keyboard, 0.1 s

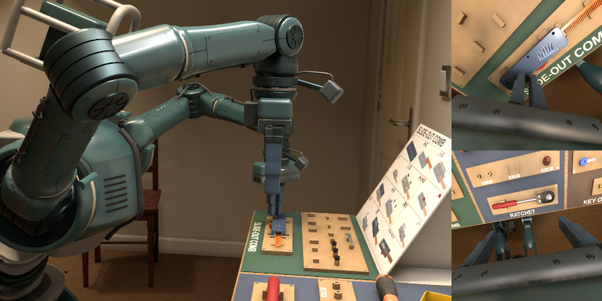R 74 182 802, 0 100 0, -8 0 -100, 110. L 131 381 1305, 0 100 -1, -89 0 -45, 9. Base. Camera 432, 0 18 98, 100 -2 0

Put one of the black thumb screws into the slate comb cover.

L> f1 w1 x9
